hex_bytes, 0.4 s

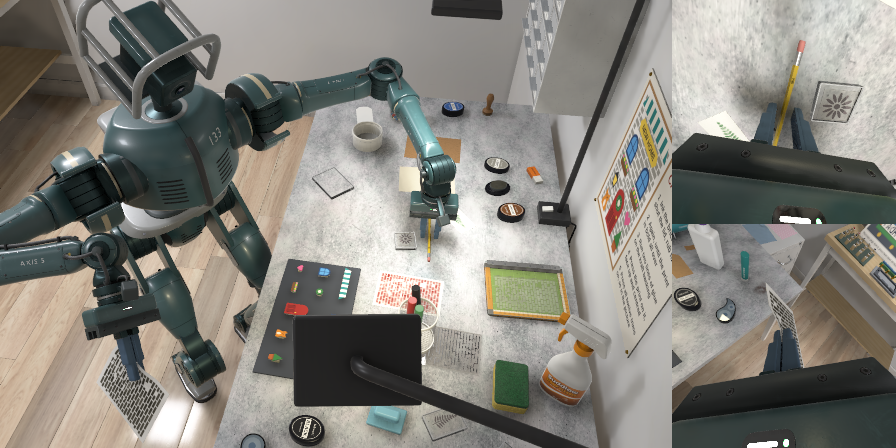R -347 862 469, 25 63 -74, -63 -47 -62, 0. L 216 1072 962, 0 100 0, -99 0 13, 22. Base. Camera 1086, -1 73 68, 100 2 0

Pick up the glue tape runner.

800800800800800800FEF9278FF54181B8887D56F8800800800
